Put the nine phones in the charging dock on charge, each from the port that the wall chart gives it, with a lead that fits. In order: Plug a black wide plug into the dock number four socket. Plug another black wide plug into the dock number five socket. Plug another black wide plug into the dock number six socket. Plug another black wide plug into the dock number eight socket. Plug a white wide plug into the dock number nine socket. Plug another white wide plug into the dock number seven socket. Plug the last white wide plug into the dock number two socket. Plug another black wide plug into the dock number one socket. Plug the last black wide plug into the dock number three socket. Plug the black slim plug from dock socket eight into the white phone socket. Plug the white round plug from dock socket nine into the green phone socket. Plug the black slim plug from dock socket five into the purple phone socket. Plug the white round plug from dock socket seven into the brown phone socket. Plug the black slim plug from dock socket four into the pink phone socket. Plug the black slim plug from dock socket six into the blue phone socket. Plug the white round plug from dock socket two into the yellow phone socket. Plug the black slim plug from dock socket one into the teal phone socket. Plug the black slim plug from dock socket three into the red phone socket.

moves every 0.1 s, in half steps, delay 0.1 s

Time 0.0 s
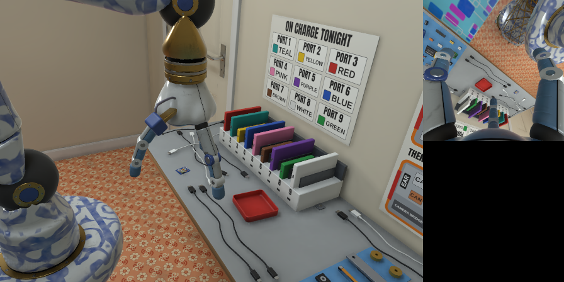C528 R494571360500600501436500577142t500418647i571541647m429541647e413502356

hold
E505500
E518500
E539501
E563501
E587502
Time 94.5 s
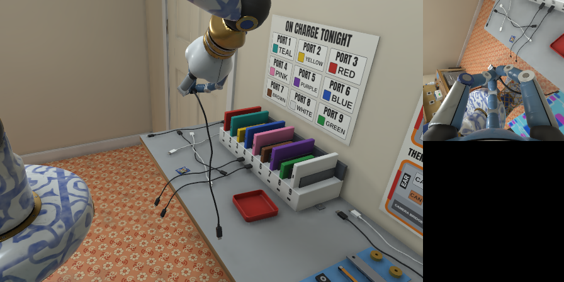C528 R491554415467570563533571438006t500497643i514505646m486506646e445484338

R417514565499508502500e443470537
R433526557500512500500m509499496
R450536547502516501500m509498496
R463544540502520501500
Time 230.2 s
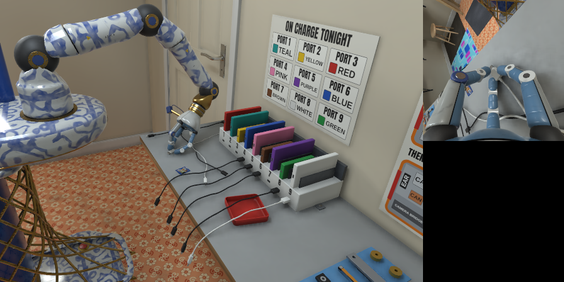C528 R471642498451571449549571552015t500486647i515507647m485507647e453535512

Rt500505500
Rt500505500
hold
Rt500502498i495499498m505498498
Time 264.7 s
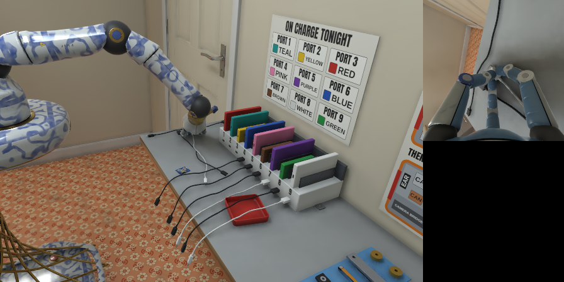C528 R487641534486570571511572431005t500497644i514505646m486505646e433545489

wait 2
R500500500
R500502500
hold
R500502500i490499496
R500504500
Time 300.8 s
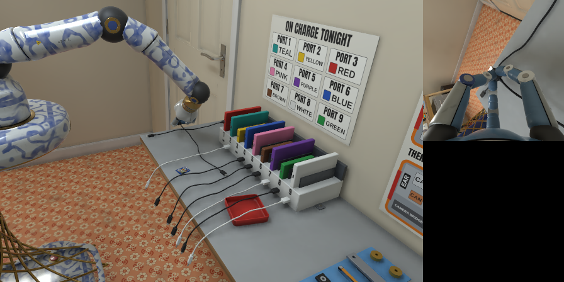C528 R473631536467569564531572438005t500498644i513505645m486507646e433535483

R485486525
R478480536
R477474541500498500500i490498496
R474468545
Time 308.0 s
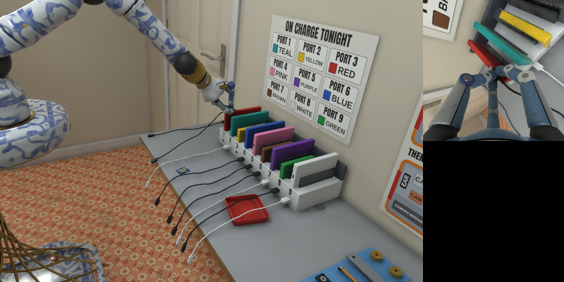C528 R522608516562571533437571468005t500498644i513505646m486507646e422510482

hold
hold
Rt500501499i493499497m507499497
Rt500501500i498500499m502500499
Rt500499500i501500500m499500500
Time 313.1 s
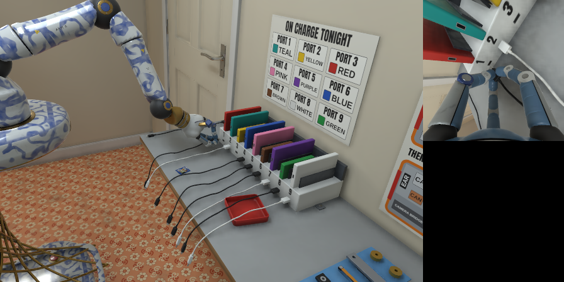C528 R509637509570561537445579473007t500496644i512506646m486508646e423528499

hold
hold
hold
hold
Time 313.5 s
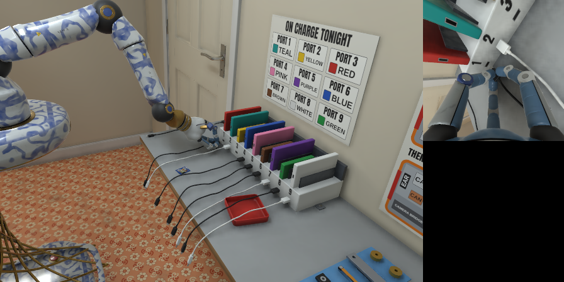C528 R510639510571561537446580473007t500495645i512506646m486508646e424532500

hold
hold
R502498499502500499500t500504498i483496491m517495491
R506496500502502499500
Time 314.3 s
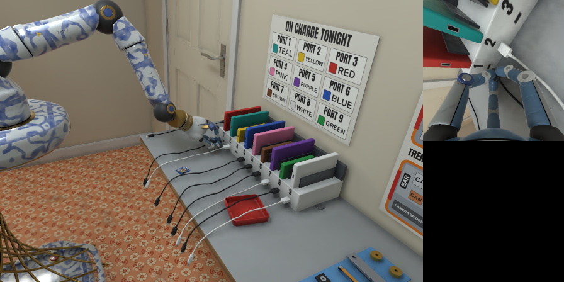C528 R511638510571560538445580476007t500496644i512506646m486508646e425532499

R504500501t500503499
R502500501
R501500502t500502499i482496490m517495490
R499502502i484496491m516495492
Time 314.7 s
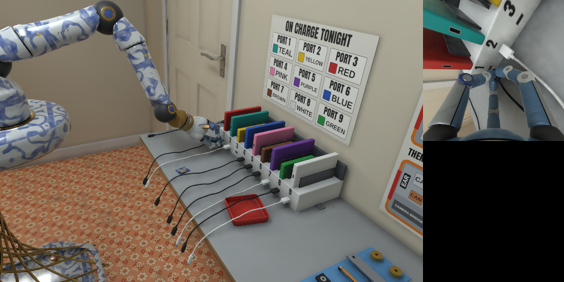C528 R512638510571559538446581476004t500497644i511506645m488507645e425532499

Ri485496492m515496492
R500502500
Ri484497492
hold
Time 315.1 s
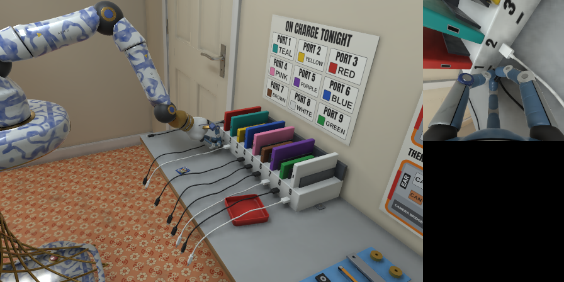C528 R512639510571559538446581476005t500496644i512505645m487507645e425533499

hold
R502500501t500501499i483497491
R504498501
hold
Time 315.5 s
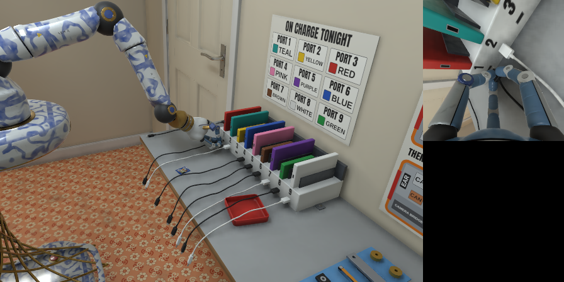C528 R512639510571559538446581476006t500496644i512506645m486507645e425533499

R506498502t500501500
hold
R505498503m518496491
hold
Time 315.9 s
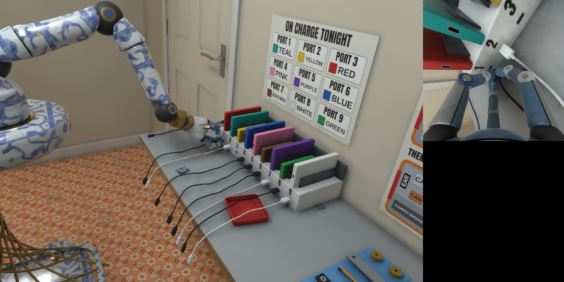C528 R512638510571559538446581476006t500496644i512506645m486508645e425533499

hold
R506500502500500500500i482497491
hold
Rt500499500
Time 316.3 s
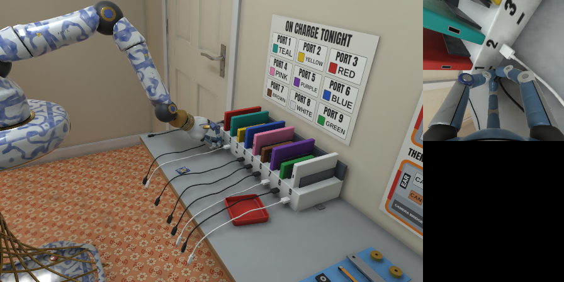C528 R512638510571560538445580476006t500497644i512506645m486508645e425533499

R504500501i483497491m518497491
R498500499i484498492m517497492
R495500497
R489500495m516497492
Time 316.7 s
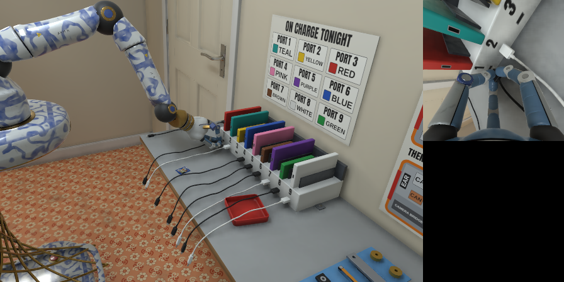C528 R512638510571559538446580476007t500495644i512506645m486508645e425533499

R487500495i485498493m516497493
R491500496
hold
Rm515497493
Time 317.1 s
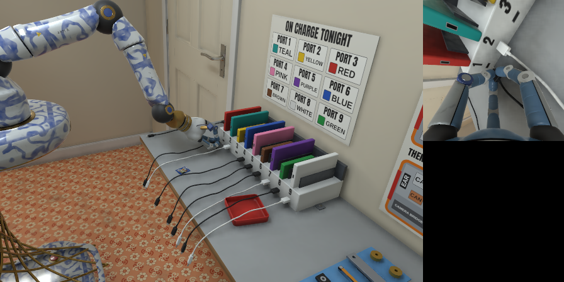C528 R510638509571559538446580476007t500495644i512506645m486508646e425532499

hold
hold
hold
hold
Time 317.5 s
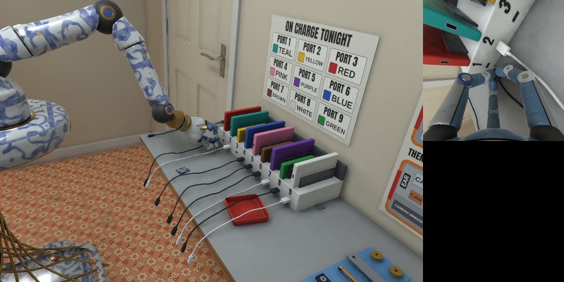C528 R510638509571559538446580476007t500495644i512506645m486508646e425532499

hold
hold
R502498501501500498500
hold
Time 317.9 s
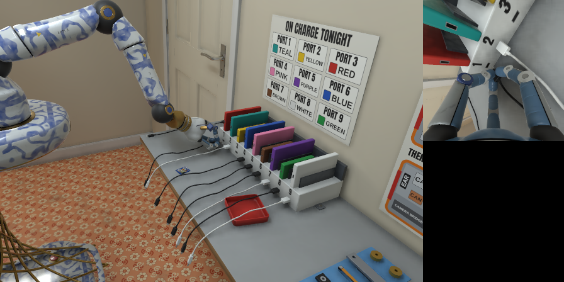C528 R510638509571559538446581476007t500495644i512506645m486508646e425532499

R501500502501500496500
hold
R502500501501500496500
R502500501503500497500
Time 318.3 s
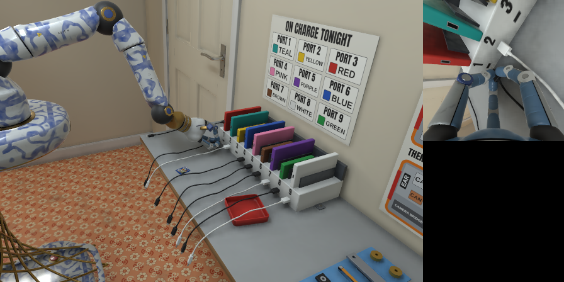C528 R510638510573557538448582476007t500495644i512506645m486508646e425533500

R504500501503500497500i486498493
R504500501501500496500
R502498501501500496500
R502498501501498496500
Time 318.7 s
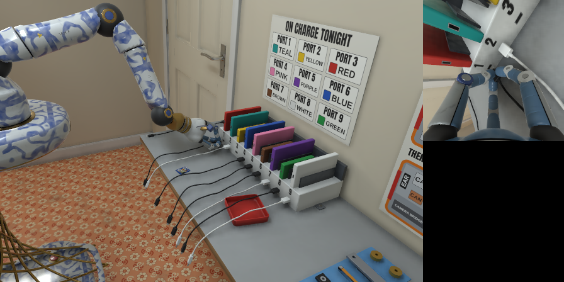C528 R511638510574555539450584478007t500495644i512506645m486508646e425534500

R502500501501498496500
R502502501501500496500
R501500502503500497500
R502498501503500497500
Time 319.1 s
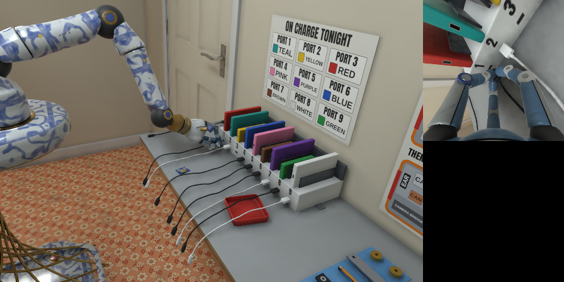C528 R511638510575553540452585478007t500495644i512506645m486508646e425536501

hold
R500500500
hold
hold
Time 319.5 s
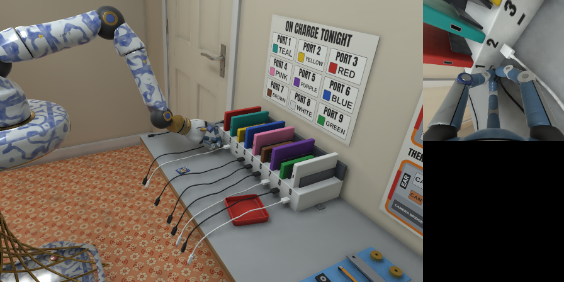C528 R512638510576551540453586479007t500495644i512506645m486508646e425536501

hold
hold
hold
R500498500
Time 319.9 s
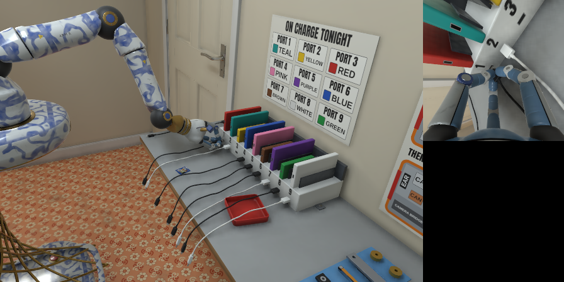C528 R512638510576551540453586479007t500495644i512506645m486508645e425536501

R501498498t500501500i483497491m519495490
R499496498501502498500t500502500i482497491
hold
R502498501i483498491m518496491
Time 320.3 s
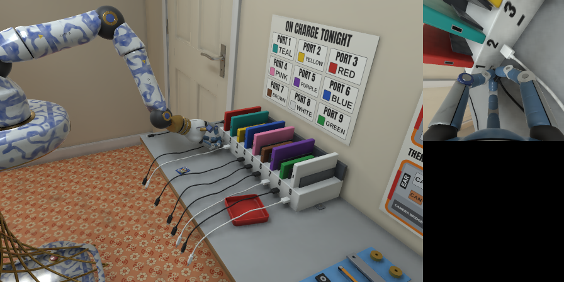C528 R512638510576551540454586479007t500496645i512506645m486508645e425536501

hold
R502500501
R501500502
Rt500501499
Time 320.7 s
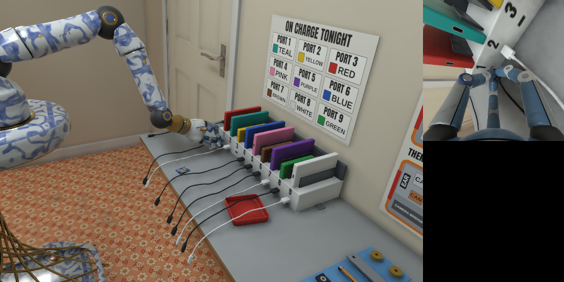C528 R512638510576551540454586479006t500496645i512506645m486508645e425536501

hold
R502502501
R501502502
R501502502i483498492
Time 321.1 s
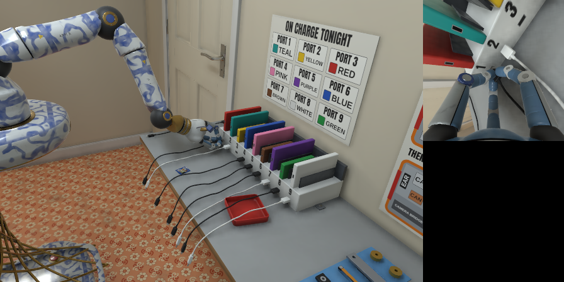C528 R512638510576551540454586479006t500496645i512506645m486508645e425536501

hold
hold
R504500501
hold
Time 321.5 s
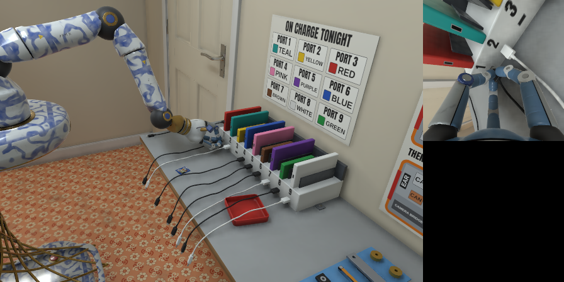C528 R512638510577551540454586479006t500496645i512506645m486508645e425537501

R506500502
R505498503
R505498503
hold
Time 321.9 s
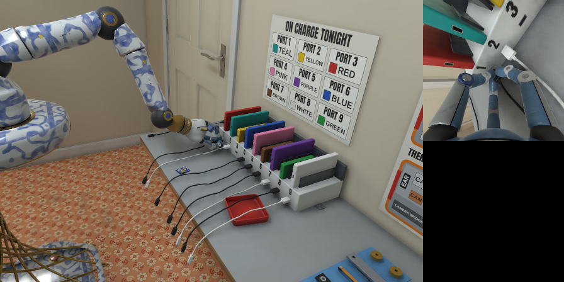C528 R513638511576551540454586479006t500496644i512506645m486508645e425537501

hold
hold
Rt500502499i479496489m523493487
R506500502t500508495i472492482m529489480
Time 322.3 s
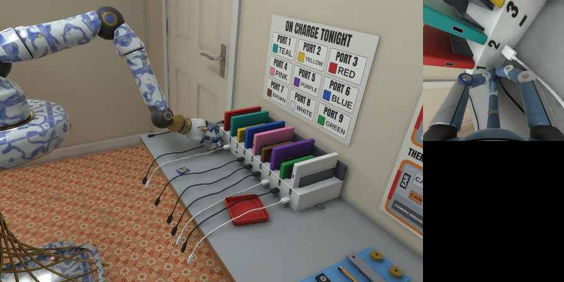C528 R513638511576551540453586479006t500496644i512506645m486508645e425537501

R507500504t500509495i471492481m530489479
R509500504
R509502504t500507496i472493482m528490482
R511502505
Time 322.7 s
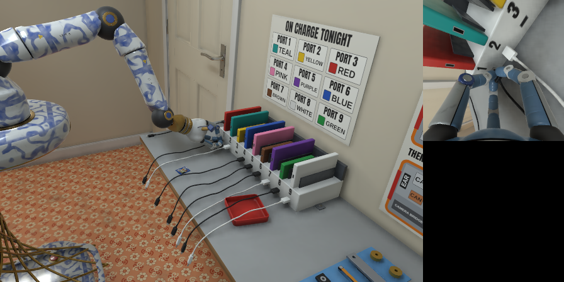C528 R513638511576551540453586479004t500498643i512506645m487507644e425537501

R511500507
R513500507t500506497
R514502508
R514502508t500505497m528490482
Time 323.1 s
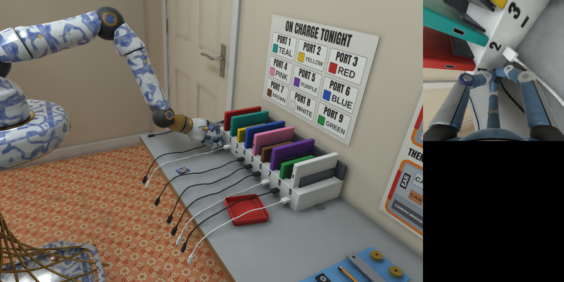C528 R514638511576551540453586479004t500498643i512506645m487508644e425537501

R514502508
R513500507
R514500508
R514500508t500504498i472492482
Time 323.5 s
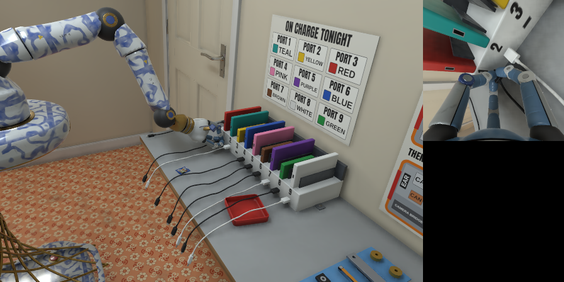C528 R515638511576551540453586479004t500499643i512507645m486508644e425537501

Rt500513491i477487484m524486485
hold
R514502508
Rt500510493i476488484
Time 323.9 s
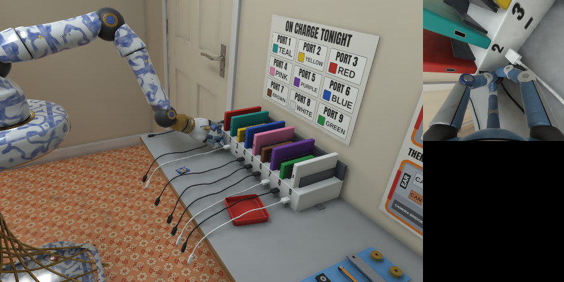C528 R515638512576551540453586479004t500501641i512505644m486507644e425537501

Rt500509494
Rt500512491i472486480m529486480
R507502504t500517486i466483472m534483472
R504502501t500514490i473486480m528486480
Rt500505497i490495495m510495495
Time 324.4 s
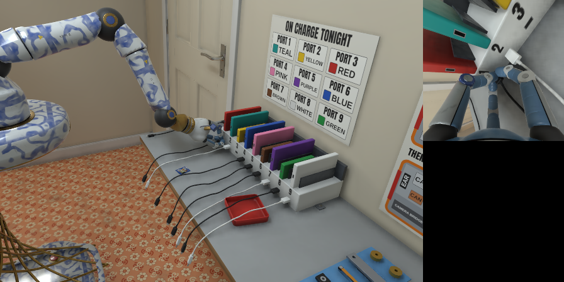C528 R515638512576551540453586479004t500501641i512505644m486506644e425538501

Rt500499500i500501500m500501500
Rt500498500i501501500m499501500
Rt500498500i501501500m499501500
R502502501
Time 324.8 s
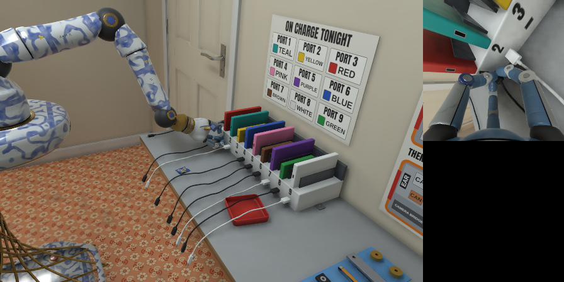C528 R515638512576551540454586480006t500500641i514506645m484508645e425538501

hold
R498498499
R495494497
R489490495
R486484492t500498500i501501499m500500499e500482494
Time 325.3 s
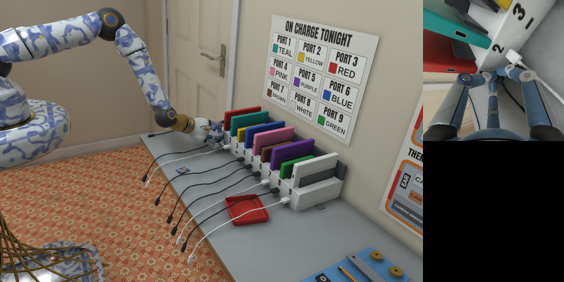C528 R515637512577551540454586480008t500499641i514507645m484508645e425537501

R484480492
R484480490t500492503i501501501m499501501
R486482492t500489504
R487484493t500489504i500501502m500501502
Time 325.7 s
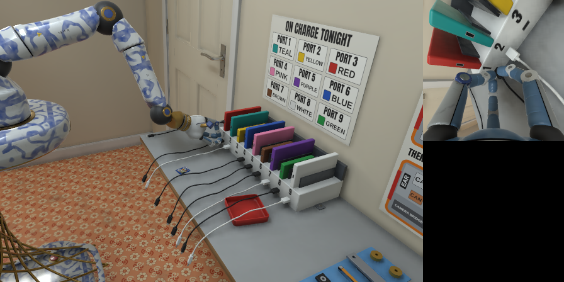C528 R512634510577551540454586479011t500495642i515507644m484508644e424532500

Rt500492502m502500501
hold
hold
hold
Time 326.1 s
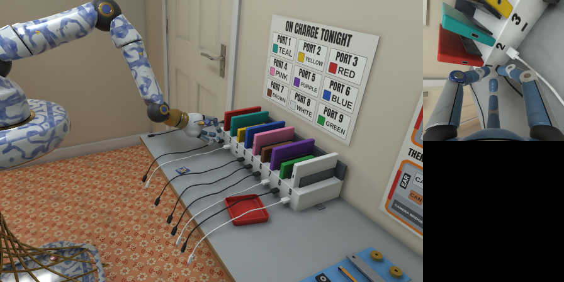C528 R510632509577551540454586479019t500483646i515508646m484509646e423530500

hold
R489484495
R478466490t500496500i503502500m497502500
R469448484
R465438483
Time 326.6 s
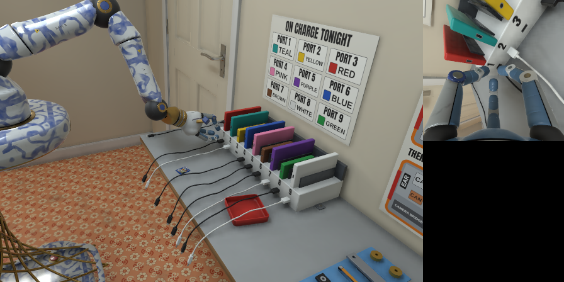C528 R508628508577551540454586479020t500482646i516509646m484509646e422527500

R458426479
R454418478
R453414475e454414469
R453414475
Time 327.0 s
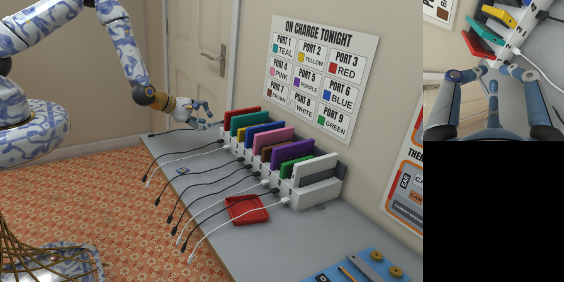C528 R499613503577550540454586479026t500479646i518510646m482511646e415512498

R456420478
R461430482
R471444484
R478458488
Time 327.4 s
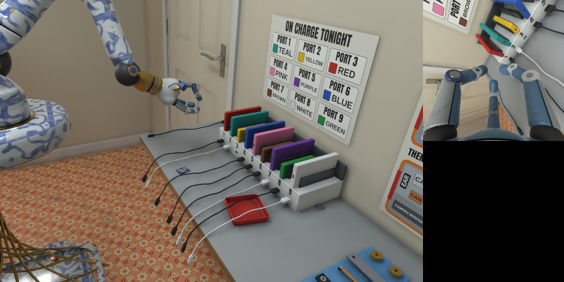C528 R490597499577550540454586479026t500479646i518510646m482511646e404495491

R487476495
hold
hold
hold
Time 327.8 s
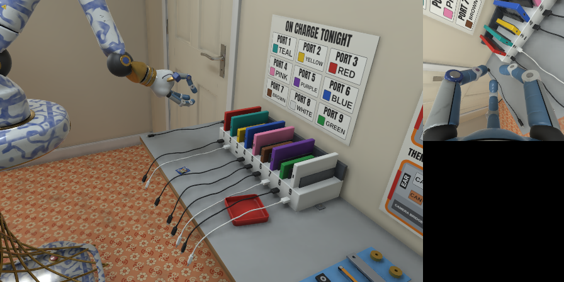C528 R487591497576551540454586479026t500479646i518510646m482511646e399490487

R500500500502500501500
R504500501506502502500
R507502506512508503500
R512504511517512507500
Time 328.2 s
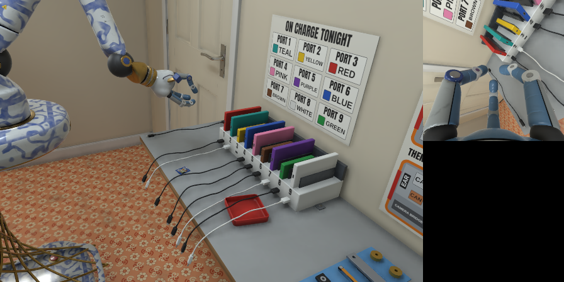C528 R487591497577550540453586482026t500479646i518510646m482511646e399490487

R514504516524518510500
R520506518534524513500
R523510523543528516500
R525512529551532520500
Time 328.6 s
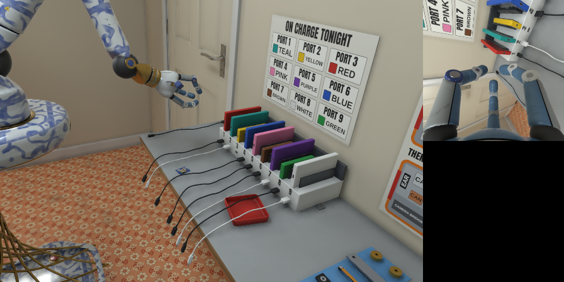C528 R491592501578548539445583508026t500479646i518510646m482511646e401492487

R528514534558536522500e518520509
R530516537566542526500e522524512
R529520541573546528500e525524509
R528522543581550532500e528526505
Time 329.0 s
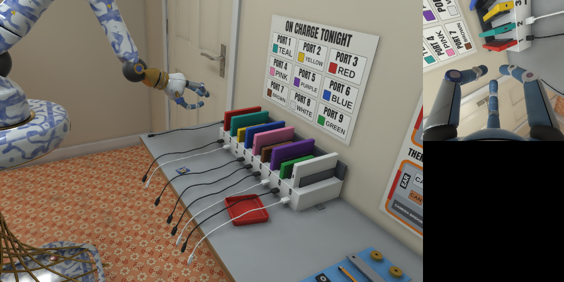C528 R497596509581545538441558557026t500479646i518510646m482511646e406496489

R528526544588552534500e528528503
R527528548596556536500e529532501
R524532550601558539500e529532499
R520532551607562542500e530532497
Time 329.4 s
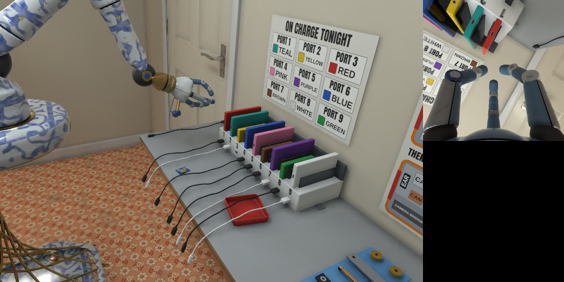C528 R503602518584543534467491594026t500479646i518510646m482511646e412502489

R518532550611564544500e530532496
R514534549616568545500e531536494
R512536551618570546500e531536492
R508536550620572546500e532538490
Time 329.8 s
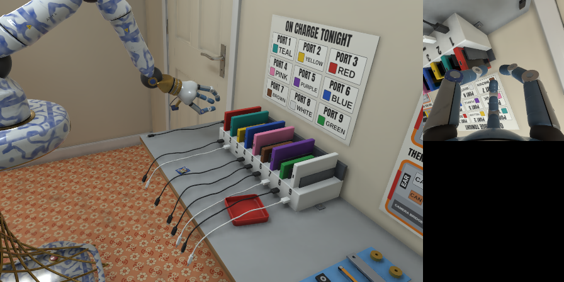C528 R507609529585545528523421557026t500479646i518510646m482511646e418509489

R506534547620572548500e528536487
R502530546620574548500e526536486
R500526546618576547500e526536486
R500524546613576548500e525534484
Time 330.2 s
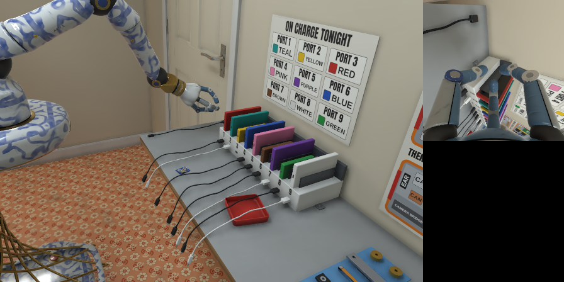C528 R508616539582552525557429459026t500479646i518510646m482511646e424517487

R500520541610576547500e523534483
R498516539604576546500e521532483
R499512537598572544500e519530482
R502508533590570542500e517528482
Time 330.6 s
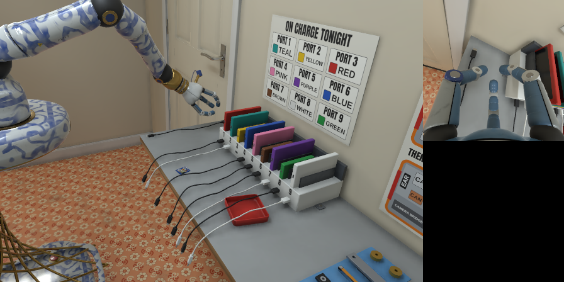C528 R507621548575561524527504404026t500479646i518510646m482511646e429525484

R500504533584566541500e515526483
R501500529577560539500e514524485
R502500525568554534500e512522487
R503496519558550530500e509518488
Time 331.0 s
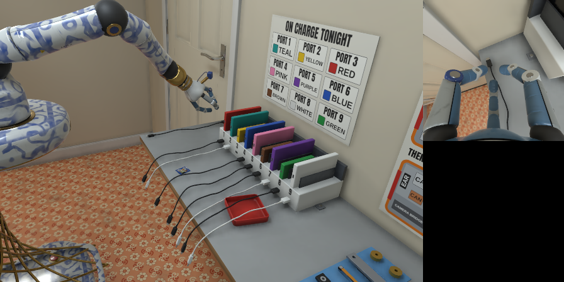C528 R507622555568568528473559423026t500479646i518510646m482511646e432530481

R502496517549542527500
R503494513540534523500
R503496511531526516500
R502498509522518512500
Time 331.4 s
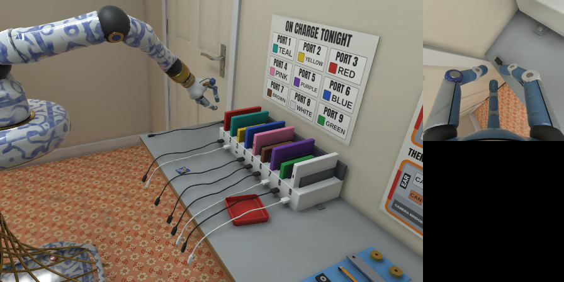C528 R507621558564570531442571459026t500479646i518510646m482511646e434534478

R501498502511510507500
R500498500
hold
hold
R500500500
